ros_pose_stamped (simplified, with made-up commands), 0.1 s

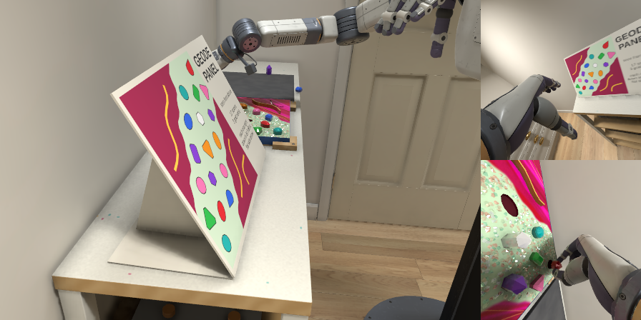R 497 -655 899, 2 -54 -84, 100 4 0, 7, tips 15 30 124, 16 60 126, 7 45 63, -10 43 56, -22 42 51. L 381 22 1162, 35 0 -94, -94 -2 -35, 96, tips 15 12 123, 21 -106 124, 4 -106 125, -13 -107 122, -28 -104 102. Base. Camera 832 470 1257, -34 -82 -45, -93 37 2
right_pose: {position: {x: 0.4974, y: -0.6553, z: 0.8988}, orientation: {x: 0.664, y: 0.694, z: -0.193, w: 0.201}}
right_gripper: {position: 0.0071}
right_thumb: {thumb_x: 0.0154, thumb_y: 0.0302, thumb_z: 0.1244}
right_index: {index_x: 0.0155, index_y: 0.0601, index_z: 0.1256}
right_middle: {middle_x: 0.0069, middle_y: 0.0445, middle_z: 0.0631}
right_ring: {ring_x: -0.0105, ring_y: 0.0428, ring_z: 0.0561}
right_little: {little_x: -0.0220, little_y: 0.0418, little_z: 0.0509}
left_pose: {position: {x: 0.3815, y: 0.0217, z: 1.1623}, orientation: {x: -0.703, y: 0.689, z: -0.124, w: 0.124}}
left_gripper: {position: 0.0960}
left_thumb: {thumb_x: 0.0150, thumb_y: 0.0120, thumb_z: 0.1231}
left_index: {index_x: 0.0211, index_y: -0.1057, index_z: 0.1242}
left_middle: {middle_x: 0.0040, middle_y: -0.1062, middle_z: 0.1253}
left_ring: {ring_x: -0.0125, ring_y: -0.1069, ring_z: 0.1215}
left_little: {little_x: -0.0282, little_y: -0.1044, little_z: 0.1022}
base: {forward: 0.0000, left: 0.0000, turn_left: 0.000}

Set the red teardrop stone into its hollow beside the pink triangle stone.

right_pose: {position: {x: 0.4976, y: -0.6554, z: 0.8974}, orientation: {x: 0.670, y: 0.684, z: -0.201, w: 0.206}}
right_gripper: {position: 0.0000}
right_thumb: {thumb_x: 0.0160, thumb_y: 0.0425, thumb_z: 0.1212}
right_index: {index_x: 0.0176, index_y: 0.0487, index_z: 0.1215}
right_middle: {middle_x: 0.0069, middle_y: 0.0446, middle_z: 0.0631}
right_ring: {ring_x: -0.0107, ring_y: 0.0431, ring_z: 0.0560}
right_little: {little_x: -0.0216, little_y: 0.0418, little_z: 0.0508}
left_pose: {position: {x: 0.3814, y: 0.0217, z: 1.1621}, orientation: {x: -0.703, y: 0.689, z: -0.124, w: 0.124}}
